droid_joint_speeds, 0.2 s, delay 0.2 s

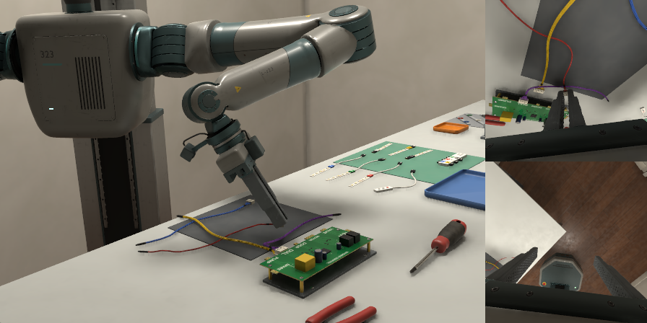R joints 114 6 -94 67 -67 98 -118, 650 30 293, 0 0 -100, 0 -100 0, 128. L joints 113 72 -127 132 69 -100 -31, 419 515 43, -1 50 -86, -100 0 1, 9. Torso joints 611. Camera 1461 634 473, -94 -17 -29, -16 99 -4

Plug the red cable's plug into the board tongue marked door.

[0.00, 0.00, 0.00, 0.00, 0.00, 0.00, 0.00, 0.00, -0.02, 0.14, 0.02, -0.01, -0.30, 0.26, -0.78, 1.00, 0.002]
